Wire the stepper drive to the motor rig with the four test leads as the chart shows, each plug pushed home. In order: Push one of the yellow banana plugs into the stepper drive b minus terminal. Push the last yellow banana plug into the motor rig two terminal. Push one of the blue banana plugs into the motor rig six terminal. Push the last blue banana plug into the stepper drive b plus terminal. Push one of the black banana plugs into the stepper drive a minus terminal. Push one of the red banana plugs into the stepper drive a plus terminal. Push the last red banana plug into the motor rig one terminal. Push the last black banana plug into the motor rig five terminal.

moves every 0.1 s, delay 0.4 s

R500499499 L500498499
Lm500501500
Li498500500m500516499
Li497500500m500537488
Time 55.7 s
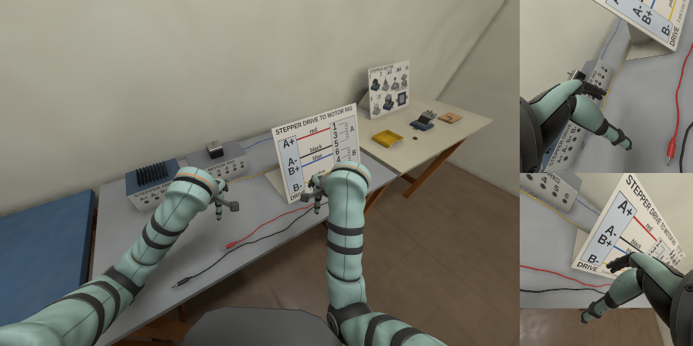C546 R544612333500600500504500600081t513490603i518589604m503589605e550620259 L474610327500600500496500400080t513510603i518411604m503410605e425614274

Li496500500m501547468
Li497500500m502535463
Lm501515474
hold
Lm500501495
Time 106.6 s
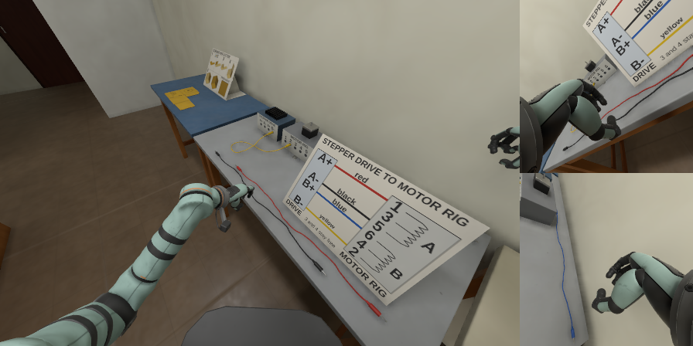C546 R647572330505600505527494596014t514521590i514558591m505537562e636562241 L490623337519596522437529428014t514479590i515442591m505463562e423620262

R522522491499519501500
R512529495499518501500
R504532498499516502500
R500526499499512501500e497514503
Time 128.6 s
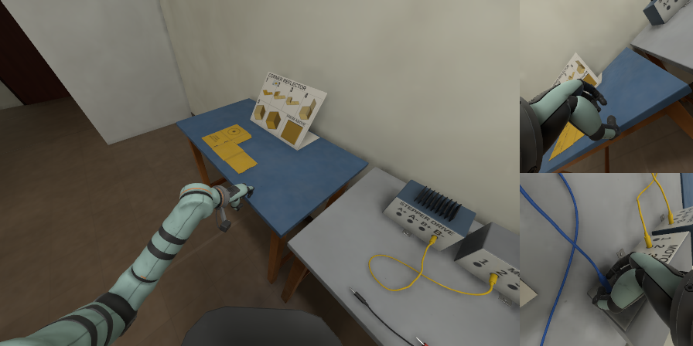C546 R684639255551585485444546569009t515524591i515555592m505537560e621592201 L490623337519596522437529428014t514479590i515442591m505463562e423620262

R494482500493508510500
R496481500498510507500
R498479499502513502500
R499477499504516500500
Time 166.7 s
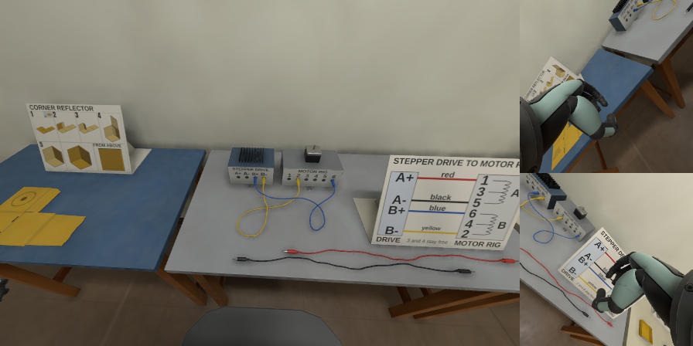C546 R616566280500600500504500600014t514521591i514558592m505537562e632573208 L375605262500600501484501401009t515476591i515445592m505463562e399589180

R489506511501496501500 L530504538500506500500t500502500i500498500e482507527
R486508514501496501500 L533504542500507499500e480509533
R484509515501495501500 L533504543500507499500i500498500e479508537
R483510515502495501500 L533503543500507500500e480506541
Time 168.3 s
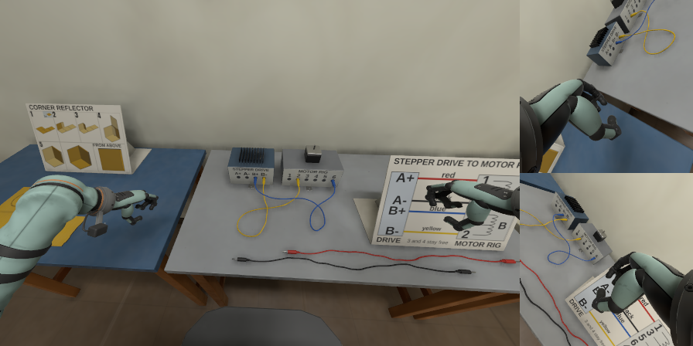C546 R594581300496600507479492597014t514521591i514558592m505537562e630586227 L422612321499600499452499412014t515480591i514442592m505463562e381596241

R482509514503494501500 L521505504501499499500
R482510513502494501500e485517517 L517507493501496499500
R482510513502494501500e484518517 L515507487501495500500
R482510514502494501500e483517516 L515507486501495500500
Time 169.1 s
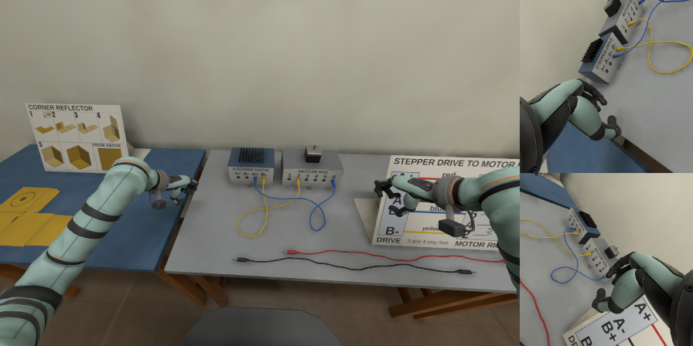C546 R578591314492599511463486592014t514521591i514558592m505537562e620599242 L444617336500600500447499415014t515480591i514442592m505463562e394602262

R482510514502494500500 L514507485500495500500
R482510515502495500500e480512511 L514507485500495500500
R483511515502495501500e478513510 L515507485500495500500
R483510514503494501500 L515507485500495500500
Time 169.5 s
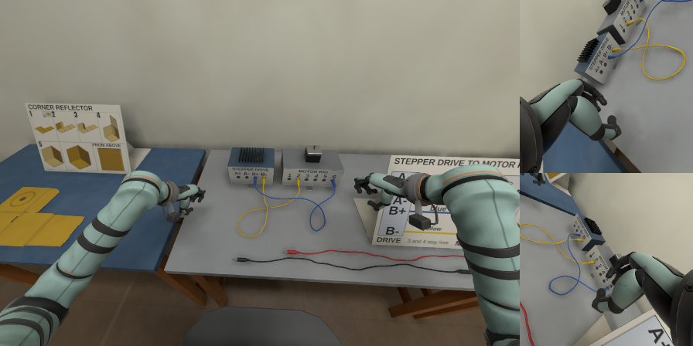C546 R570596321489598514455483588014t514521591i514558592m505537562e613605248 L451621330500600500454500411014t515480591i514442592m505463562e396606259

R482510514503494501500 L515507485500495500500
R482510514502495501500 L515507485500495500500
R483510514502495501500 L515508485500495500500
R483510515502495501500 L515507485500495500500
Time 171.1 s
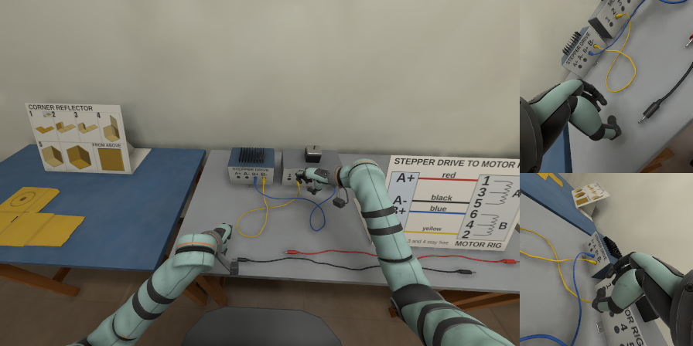C546 R539617349479596518430472565014t514521591i514558592m505537562e584614265 L477636306500600500485500401014t515480591i514442592m505463562e420624242

R499499500
hold
hold
hold
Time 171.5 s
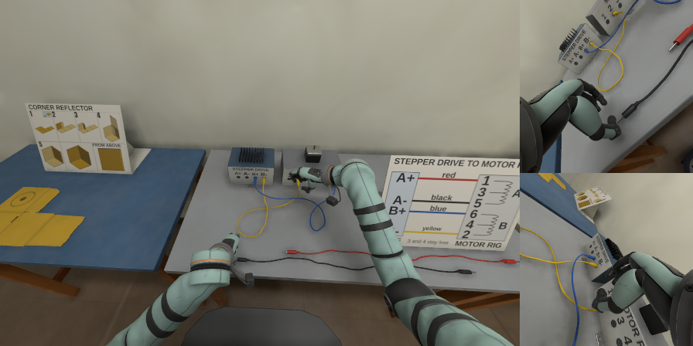C546 R535619352478596519428471562014t514521591i514558592m505537562e582614267 L483640300500600500492500400014t515480591i514442592m505463562e426626237

hold
hold
R501499499 L500498498
hold
L500499498
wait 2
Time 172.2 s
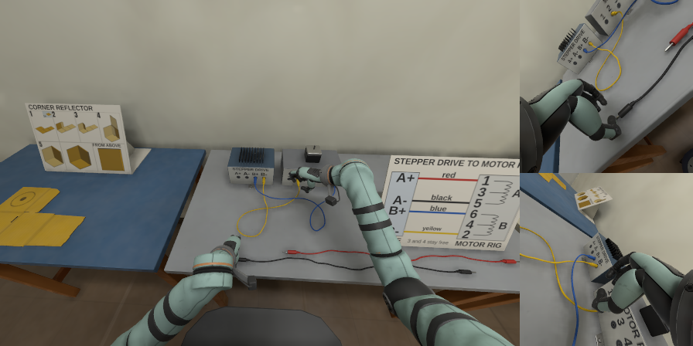C546 R535620352478596519428471562014t514521591i514558592m505537562e582614267 L484640300500600500492500400014t515480591i514442592m505463562e426626237

L506505499500499500500
L512512499500498500500
L512514499500498500500
L509513500
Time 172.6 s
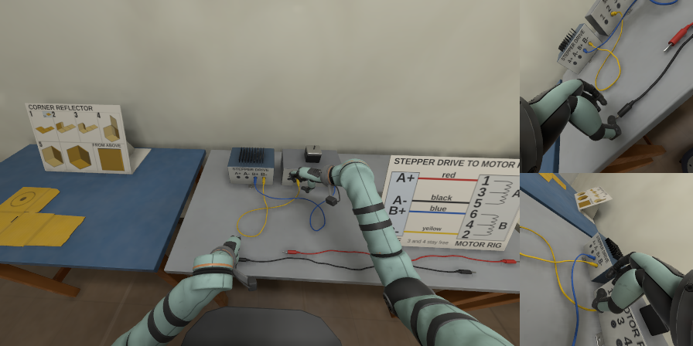C546 R536620352478596519428471562014t514521591i514558592m505537562e582614267 L484640299500600500492500400014t515480591i514442592m505463562e426626236

L505512500
L501510499500500499500
L499505499
L499501499
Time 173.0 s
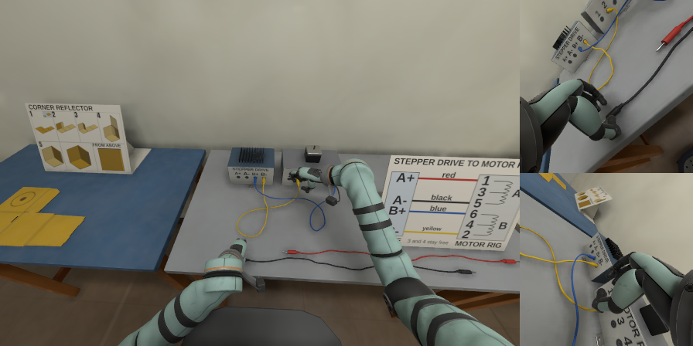C546 R536620352478596519428471562014t514521591i514558592m505537562e582614267 L488646299500600500495500400014t515480591i514442592m505463562e428627237

hold
Li499499500
Lt500497500i500503500
Lt500495500i500505500
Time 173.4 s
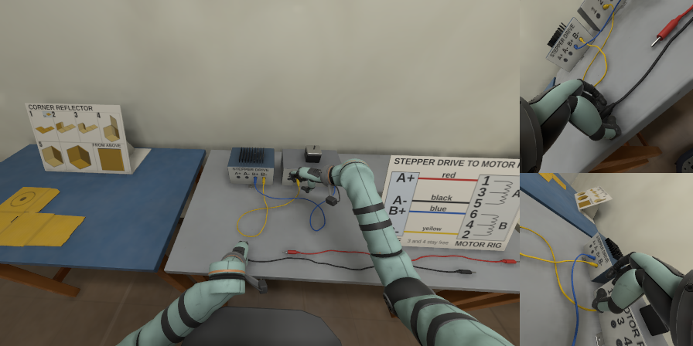C546 R536620352478596519428471562014t514521591i514558592m505537562e582614267 L489649299500600500495500400014t515480591i515442591m505463562e427626237

hold
Li501505500
Lt500498500i501505501
Lt500498500
Lt500498500i500505500
Lt500497500i500505500
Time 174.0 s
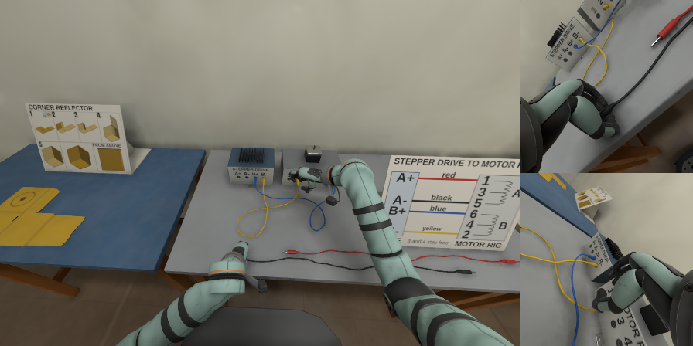C546 R536620352478596519428471562014t514521591i514558592m505537562e582614267 L489649299500600500495500400008t515476591i515446591m505463562e427626237

Lt500500499i500502499
Lt500496497i501504497m500500499
Lt501492495i502507495m500500497
hold
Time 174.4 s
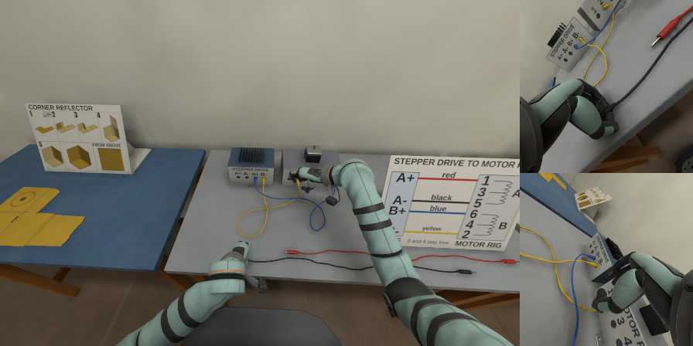C546 R536620352478596519428471562014t514521591i514558592m505537562e582614267 L489649299500600500495500400004t515474591i515451592m505463562e427626237

Lt501491496i501508496m500500497
Lt501492497m500500497
L500497499e499500503
L500489499m500500497e503501503
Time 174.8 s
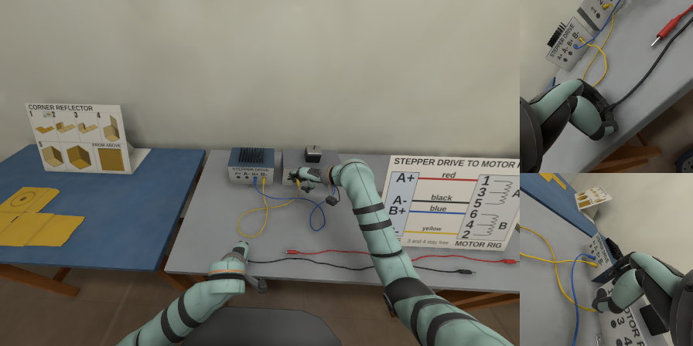C546 R536620352478596519428471562014t514521591i514558592m505537562e582614267 L489649299500600500495500400002t515473590i516453591m505463561e427626237

L497481500500501500500e506501501
L489480502500505500500e495498502
L480483503500509500500m500500498e478494506
L470486505500513500500e461488510
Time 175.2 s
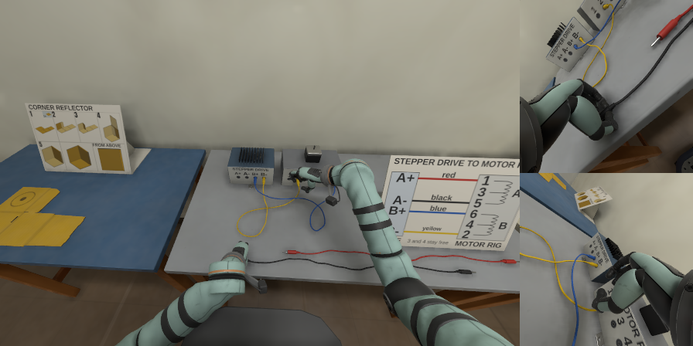C546 R536620352478596519428471562014t514521591i514558592m505537562e582614267 L489649299500600500495500400001t515472590i516453591m505463557e427626237

L464489507500517500500e448480512
R499498499 L462490508500518500500e443473511
L461489508500518500500
L461488508500518500500
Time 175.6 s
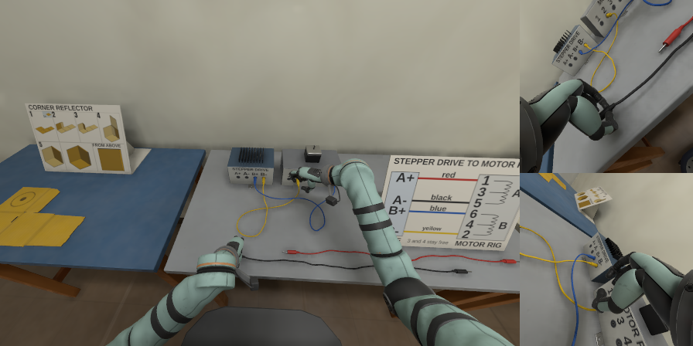C546 R535620352478596520428470562014t514521591i514558592m505537562e581614267 L484642300500600500487500401001t515472590i516453591m505463555e423625239

L459487508500517500500
L456484507500516500500
L454482506500514500500
L453480506500512500500
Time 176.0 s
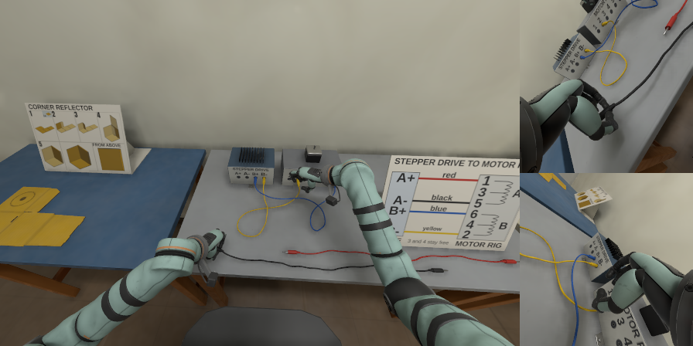C546 R536620352478596519428471562014t514521591i514558592m505537562e582614267 L469637304500600500461500408001t515472590i516453591m505463553e400614243

L453479506500511500500e472447487
L453479505500510500500e480451486
L454479505500510500500e485454487
L456480505500510500500e491464490
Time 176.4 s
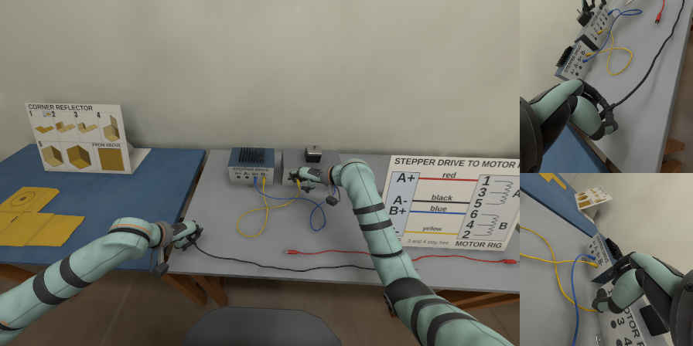C546 R536619352478596519428471562014t514521591i514558592m505537562e582614267 L449631307500600500440500420001t515472590i516453591m505463553e379592242

L460481505500510501500e495476492
L469485503500508501500
L480490501500505500500
L490495500
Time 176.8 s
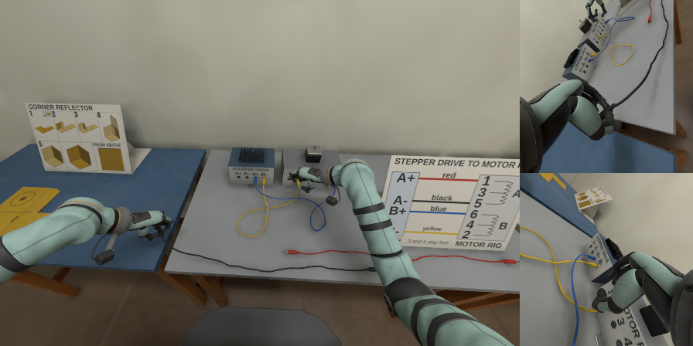C546 R536620352478596519427471562014t514521591i514558592m505537562e582614267 L428622310500600500428500431001t515472590i516453591m505463553e369569236

L498497499
hold
hold
hold
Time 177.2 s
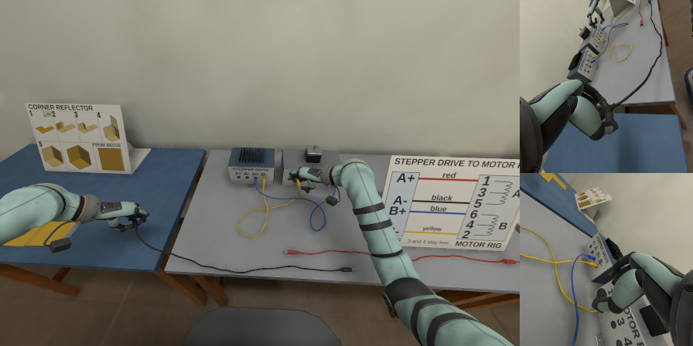C546 R536620352478596519427471562014t514521591i514558592m505537562e582614267 L414616312500600501420501440001t515472590i516453591m505463553e368562233

hold
hold
hold
hold
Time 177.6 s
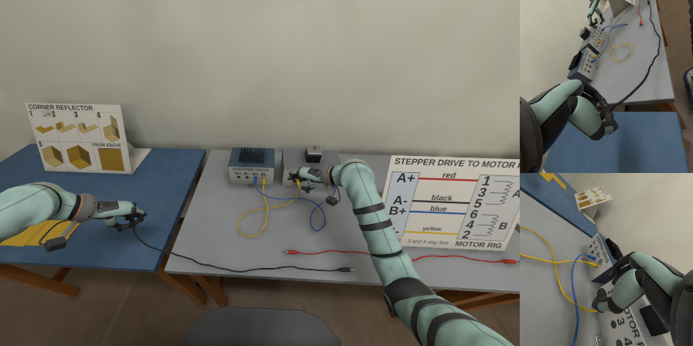C546 R536620352478596519427471562014t514521591i514558592m505537562e582614267 L413616312500600500420500440001t515472590i516453591m505463553e368562232

B503497499
B512490497
L503499500 B521482494
B524479492
B519483494
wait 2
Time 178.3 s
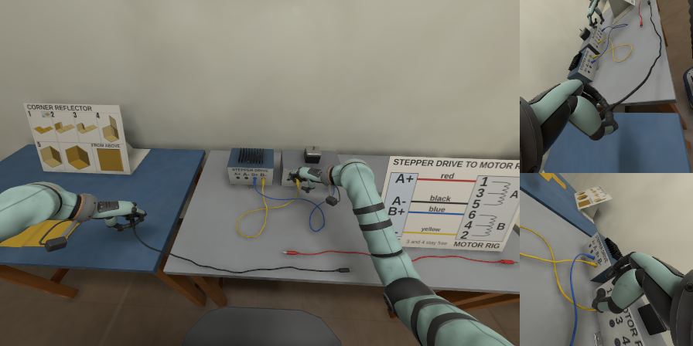C545 R536619353479596520427471562014t514521591i514558592m505537562e584614269 L414616313501600501420501440001t515472590i516453591m505463553e369562235

hold
hold
hold
hold
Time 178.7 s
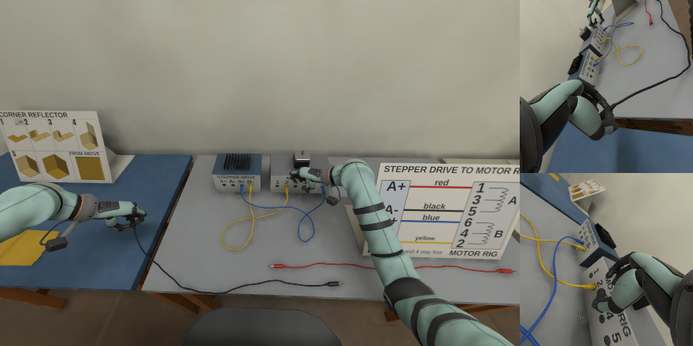C546 R535621351477596518428471563014t514521591i514558592m505537562e579614264 L412616311499600499420499440001t515472590i516453591m505463553e364562229

hold
hold
hold
hold
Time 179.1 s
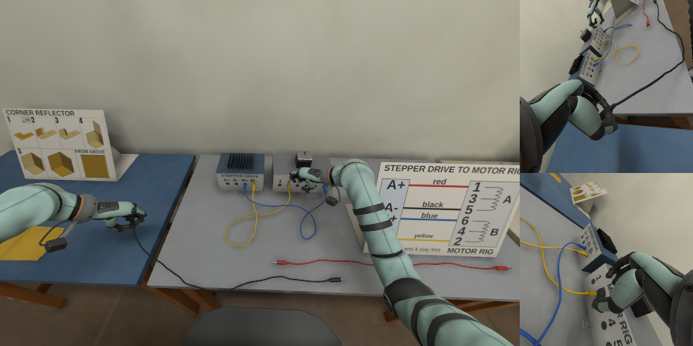C545 R536619353478596520427471562014t514521591i514558592m505537562e584614269 L414616313501600501420501440001t515472590i516453591m505463553e369562234

hold
hold
hold
L510500506500503499500
